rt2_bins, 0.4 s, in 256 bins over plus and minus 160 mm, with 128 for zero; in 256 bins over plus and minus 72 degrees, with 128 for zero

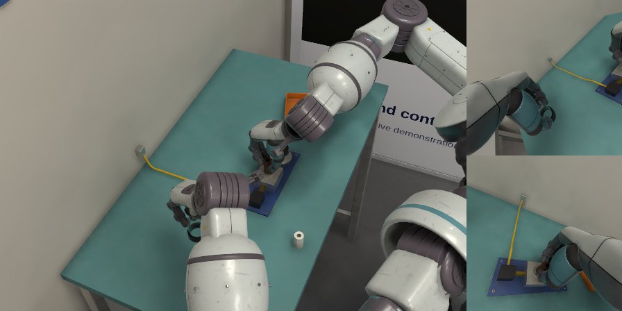R 600 178 85, 0 0 -100, 100 0 0, 18, tips 22 39 152, 30 76 154, 6 77 154. L 526 462 157, 0 0 -100, -100 -10 0, 31, tips 22 -34 153, 30 -84 154, 6 -86 154. Camera -91 822 1133, 54 -42 -73, -65 -75 -5

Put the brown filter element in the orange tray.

0 128 128 128 128 128 128 255 128 132 128 128 125 127 128 125 128 128 128 128 128 128 128 221 128 128 128 128 128 128 128 128 128
